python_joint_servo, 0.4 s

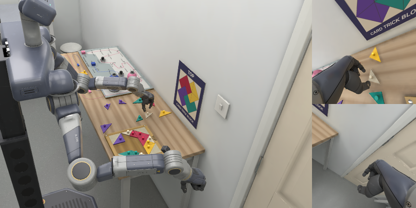R joints 87 69 -79 70 80 -58 -23, 476 -560 143, 0 0 -100, 100 0 0, 18, tips 15 24 125, 15 70 126, 7 43 74, -10 40 66, -22 39 60. L joints 9 40 -49 70 -2 -78 60, 601 97 51, -1 0 -100, -93 -38 1, 17, tips 15 -24 124, 15 -70 125, 6 -43 74, -10 -40 66, -21 -39 60. Torso joints 661. Base. Camera -54 -1153 1094, 40 71 -58, 89 -44 8
right.servo_j([1.527, 1.200, -1.373, 1.230, 1.395, -1.018, -0.407])
right.gripper.move(0.018)
right.move_thumb(0.015, 0.024, 0.125)
right.move_index(0.015, 0.070, 0.126)
right.move_middle(0.007, 0.043, 0.074)
right.move_ring(-0.010, 0.040, 0.066)
right.move_little(-0.022, 0.039, 0.060)
left.servo_j([0.155, 0.695, -0.851, 1.220, -0.042, -1.369, 1.045])
left.gripper.move(0.017)
left.move_thumb(0.015, -0.024, 0.124)
left.move_index(0.015, -0.070, 0.125)
left.move_middle(0.006, -0.043, 0.074)
left.move_ring(-0.010, -0.040, 0.066)
left.move_little(-0.021, -0.039, 0.060)
torso.move(0.661)
base.move(0.000, 0.000, 0.000)

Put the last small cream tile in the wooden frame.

right.servo_j([1.526, 1.200, -1.373, 1.230, 1.395, -1.018, -0.407])
right.move_ring(-0.010, 0.040, 0.065)
right.move_little(-0.021, 0.039, 0.059)
left.servo_j([0.136, 0.685, -0.853, 1.173, -0.060, -1.319, 1.074])
left.gripper.move(0.004)
left.move_thumb(0.015, -0.035, 0.124)
left.move_index(0.016, -0.058, 0.125)
left.move_ring(-0.010, -0.040, 0.065)
left.move_little(-0.022, -0.039, 0.059)
